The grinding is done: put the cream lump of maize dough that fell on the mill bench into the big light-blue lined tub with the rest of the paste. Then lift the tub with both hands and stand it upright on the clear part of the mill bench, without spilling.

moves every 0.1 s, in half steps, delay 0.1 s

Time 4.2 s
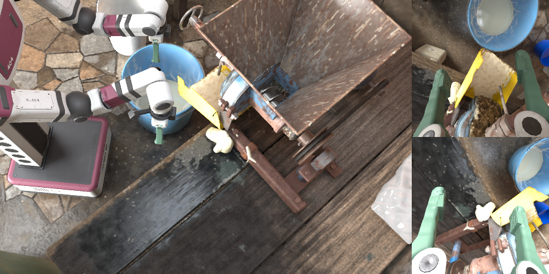C569 R486805374500600500507500600100e428765371 L479820457500600500507500600100e420782454

hold
R501502494498498499500 L503496499503502499500
R505506485495494497495 L507492499508504497495
R511516465489486495500 L518486500516508495500
R517524448482480491492 L528478503524512492491
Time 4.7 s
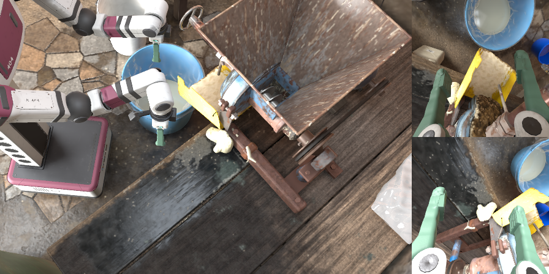C569 R487806372501600497504503600095e428766370 L480819457501600504509496599096e421781453

R522532430475472487500 L537468503535518489500
R524538418469464486494 L545458505543522486493
R525540412463460484500 L548452506548526484500
R521540414462460483493 L552448508552528486492
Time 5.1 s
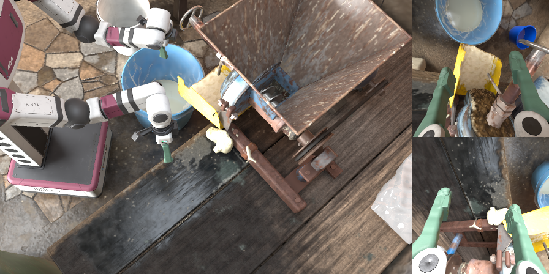C569 R492814356513597479482523596085e426769367 L489811458513594530522468592084e424778444

R518536420460460482500 L556446508555528485500
R516534425460460482493 L558446509554530482492
R510532431462460483500 L556446508554532482500
R504528439462460483494 L556446508556532483492
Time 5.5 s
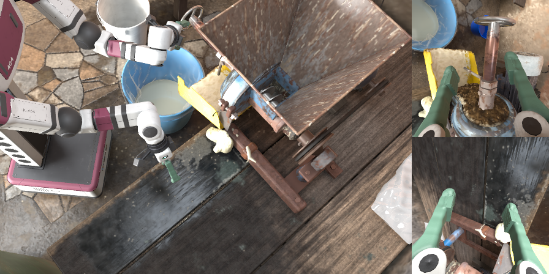C569 R496822338534585459460552575074e418776363 L501799459533573559534432565072e426774436

R497522449460460482500 L554450505553532484500
R490520457460460482494 L549452500551532483492
R483514471462460483500 L542454497551532483500
R475508483462458483494 L537456489552534481493
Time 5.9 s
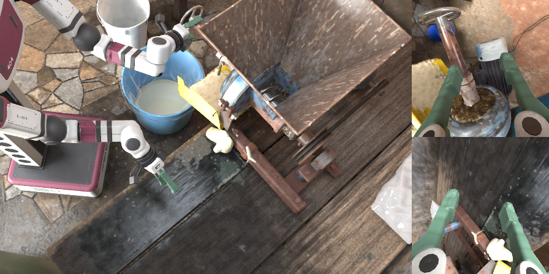C569 R495827327557566450449576542064e406785360 L513788460556541572535410524060e425774434

R466504496463456484500 L530460481551536483500
R459500506464456486494 L522464475550538485493
R455496513468454488500 L513466471550538485500
R452494516471452490496 L506468465550540485497
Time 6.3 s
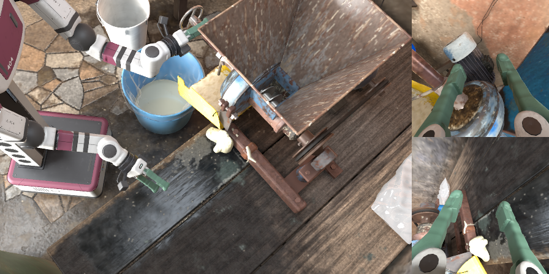C569 R487828327578546458450587502053e388791357 L519779454578506563525405479049e421779437

R448492519475450492500 L503470459548540489500
R444490521479448494500 L500470455547542490500
R447486520481452493500e428498452 L497470458544540493500
R454486519484456496500 L495474466538534495500
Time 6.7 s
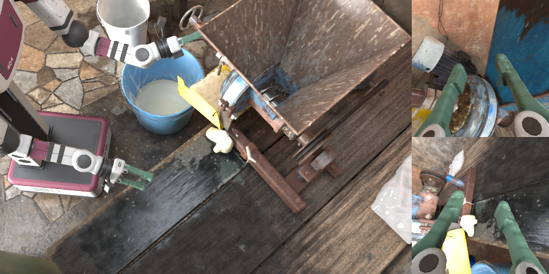C569 R475826332592535483461586468051e370793353 L520773445592482534506419442047e413785444

R457490519487460500500 L494476468533530497500
R455486522485458499500 L495474466533532501500
R447482529482452500500 L494468463538538504500
R439480536476448503500 L489464461541540507500
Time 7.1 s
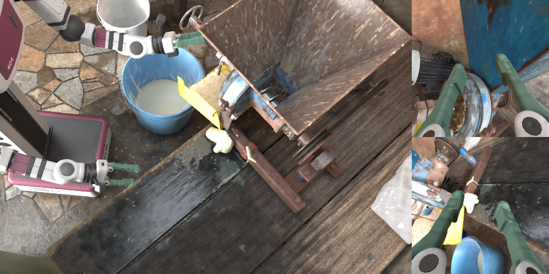C569 R465824337593534509475581447051e358792343 L519767436597476505489438422047e409788451

R437480540473448504500 L487464460540538509500
R438482543470452505500 L484460456540538509500
R440484544470452507500 L484460456539534511500
R440484544467452508500 L481462459538530513500
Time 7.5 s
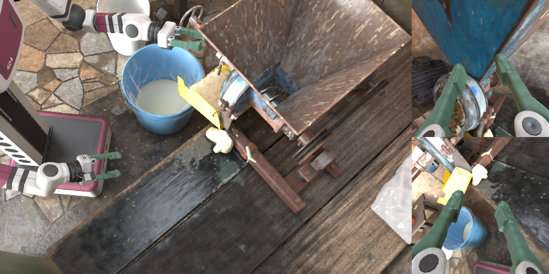C569 R451820346584543534496566425051e347788334 L516760427595487471469463413047e410787461

R439484545465454507500 L479464458540526514500
R439484545464456509500 L479466458538520513500
R441482542466456510500 L480468461537514514500
R447484534469462509500 L482472469533512514500
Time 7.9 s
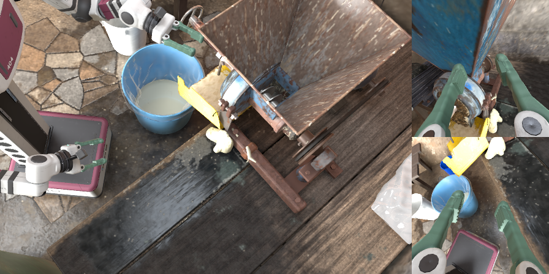C569 R437817356566560545520544412051e341783327 L511753418589507456457485411047e417783467

R457486523471470508500 L485476477528508512500
R470490516478478507500 L488482485520504510500
R481492511487486504500 L491488491512502506500
R491494504493494501500 L496494496507502504500
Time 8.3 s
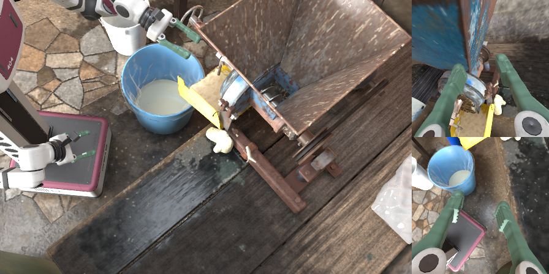C569 R428815361553572544536528411051e340782324 L508748413586522454453498411047e426777466

hold
hold
L500500500
hold
R500502500 L500502500
